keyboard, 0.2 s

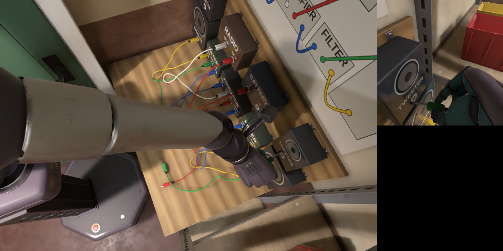R 227 606 96, 47 84 27, 49 1 -87, 1, tips 13 36 124, 16 58 126, 7 45 63, -10 43 56, -22 42 51. Base. Camera 892, 4 95 30, 100 -4 0

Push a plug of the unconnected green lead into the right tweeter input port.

> d2 x1 thumb 2 4 -2 index 2 -4 -2
